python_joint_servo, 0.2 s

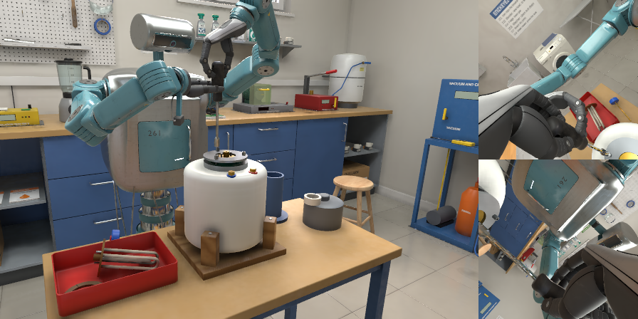R joints 87 12 -41 58 142 -97 -150, 507 17 1193, 0 100 -3, -100 0 0, 23, tips 15 26 124, 21 62 126, 4 65 125. L joints 126 14 -74 58 124 -92 -33, 506 24 1234, -1 1 -100, 0 100 1, 23, tips 16 -29 124, 20 -67 125, 4 -67 125. Torso joints 246. Base. Camera 1330 -410 1243, -82 51 -26, 52 85 3
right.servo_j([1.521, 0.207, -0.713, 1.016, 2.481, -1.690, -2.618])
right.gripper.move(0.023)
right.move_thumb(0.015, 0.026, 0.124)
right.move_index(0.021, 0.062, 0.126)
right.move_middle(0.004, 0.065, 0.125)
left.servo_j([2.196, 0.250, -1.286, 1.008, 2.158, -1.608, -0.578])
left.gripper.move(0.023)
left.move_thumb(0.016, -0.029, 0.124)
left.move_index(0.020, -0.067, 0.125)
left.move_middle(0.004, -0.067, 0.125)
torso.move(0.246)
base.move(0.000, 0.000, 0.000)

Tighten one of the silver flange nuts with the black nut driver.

right.servo_j([1.520, 0.208, -0.712, 1.019, 2.482, -1.689, -2.617])
right.gripper.move(0.008)
right.move_thumb(0.018, 0.055, 0.114)
right.move_index(0.020, 0.043, 0.118)
right.move_middle(0.005, 0.056, 0.122)
left.gripper.move(0.008)
left.move_thumb(0.018, -0.050, 0.117)
left.move_index(0.020, -0.054, 0.121)
left.move_middle(0.004, -0.059, 0.122)
